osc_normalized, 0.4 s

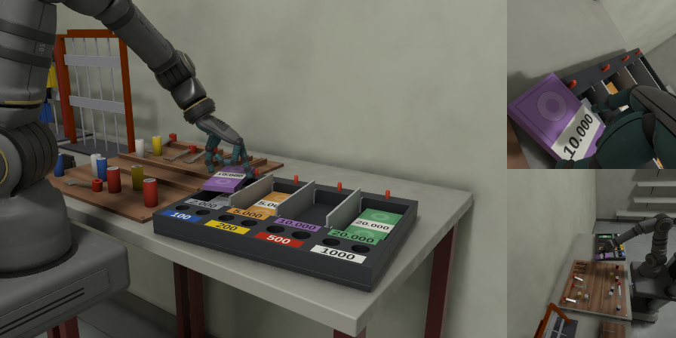R 430 -82 53, -3 8 -100, 37 -93 -8, 36, tips 18 9 104, 18 89 104, 4 26 70. Base. Camera -234 -670 324, 76 59 -29, 61 -79 -1

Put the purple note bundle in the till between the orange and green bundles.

[-0.003, 0.001, -0.023, 0.004, 0.013, -0.014, 0.10, 0.000, 0.000, 0.000, 0.000, 0.000, 0.000, 0.000, 0.011, -0.017, 0.000, 0.000, 0.000]
